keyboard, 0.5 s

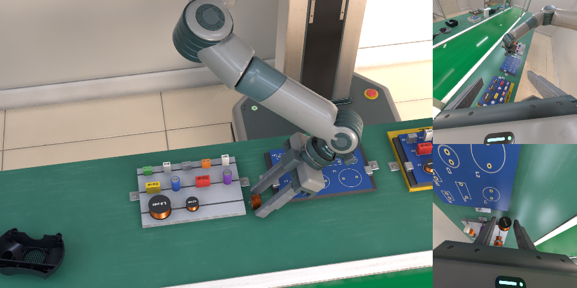R 72 1285 895, -61 79 -8, 12 0 -99, 50. L 576 994 1061, -76 58 -31, -54 -29 79, 128. Base. Camera 1306, -1 77 63, 100 2 0

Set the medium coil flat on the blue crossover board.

R> r9 x50
